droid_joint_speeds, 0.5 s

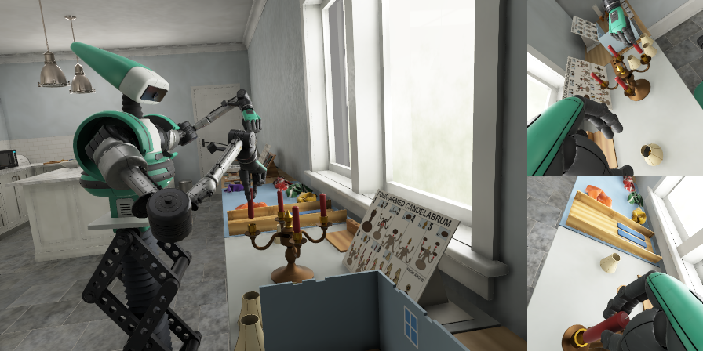R joints 46 40 -41 123 77 -82 -10, 368 -39 301, -4 3 -100, 27 96 1, 12, tips 15 32 124, 24 58 126, 6 60 125, -10 43 56, -22 42 51. L joints 81 84 -52 88 123 -101 -59, 381 422 465, 0 0 -100, -28 96 0, 41, tips 15 -19 124, 24 -75 126, 6 -75 125, -10 -40 66, -21 -39 60. Torso joints 359. Base. Camera 396 -1133 538, 2 99 -16, 100 -3 -8

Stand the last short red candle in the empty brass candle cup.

[-0.10, 0.07, 0.03, 0.07, -0.04, 0.12, -0.05, 1.00, 0.000, 0.000, 0.000, 0.000, 0.000, 0.000, 0.000, 0.000, 0.000, 0.000, 0.000, 0.000, 0.000, 0.000, 0.000, 0.00, 0.00, 0.00, 0.00, 0.00, 0.00, 0.00, 0.57, 0.000, 0.000, 0.000, 0.000, 0.000, 0.000, 0.000, 0.000, 0.000, 0.000, 0.000, 0.000, 0.000, 0.000, 0.000, 0.000, 0.000, 0.000, 0.000]
